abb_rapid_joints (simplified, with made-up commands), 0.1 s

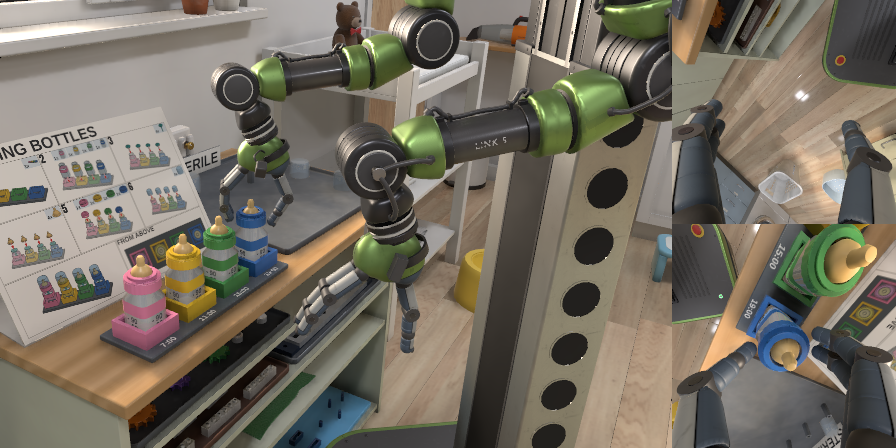R joints -8 -8 90 5 -111 11, 373 -176 115, 19 -1 -98, 98 -4 19, 61, tips 0 -39 145, 12 38 147, -12 38 147. L joints 0 -29 107 0 -100 0, 258 219 119, 30 0 -95, -95 0 -30, 126, tips 0 75 145, 12 -74 147, -12 -74 147. Torso joints 784. Base. Camera 429 911 592, -18 -89 -41, -98 17 5
T_ROB_R: MoveAbsJ [-7.8,-7.7,90.4,5.2,-111.0,10.6], v10, fine, tool0;
T_ROB_R: g_MoveTo 60.5;
T_ROB_R: Set_thumb [0.0,-39.4,145.1];
T_ROB_R: Set_index [11.5,38.1,146.7];
T_ROB_R: Set_middle [-11.5,38.4,147.0];
T_ROB_L: MoveAbsJ [-0.4,-29.3,107.5,0.2,-100.5,0.1], v10, fine, tool0;
T_ROB_L: g_MoveTo 126.1;
T_ROB_L: Set_thumb [0.0,75.2,145.4];
T_ROB_L: Set_index [11.5,-74.1,146.5];
T_ROB_L: Set_middle [-11.5,-74.1,146.5];
Set_torso [783.9];
Set_base [0.0,0.0,0.0];

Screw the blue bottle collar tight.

T_ROB_R: MoveAbsJ [-10.6,-7.9,90.6,-10.1,-110.1,-20.3], v800, fine, tool0;
T_ROB_R: g_MoveTo 61.0;
T_ROB_R: Set_thumb [0.0,-39.0,145.1];
T_ROB_R: Set_middle [-11.5,39.0,147.0];
Set_base [-0.1,0.0,0.0];
